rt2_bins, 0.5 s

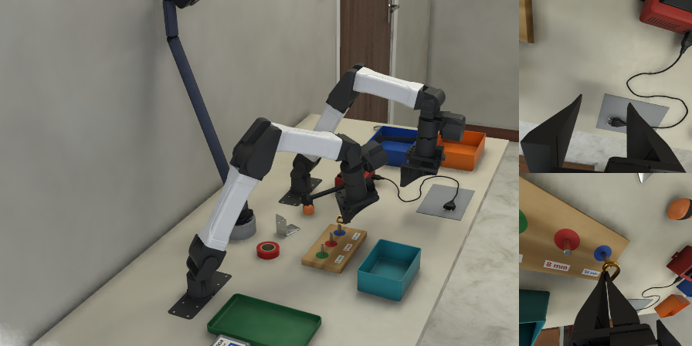R 296 75 64, 1 38 -92, -67 69 28, 4. L 398 295 111, -6 -1 -100, -3 100 -1, 75. Camera 860 -1421 975, -44 79 -43, 89 46 -5

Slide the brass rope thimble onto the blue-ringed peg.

0 128 127 104 126 130 128 249 128 128 128 128 128 128 0
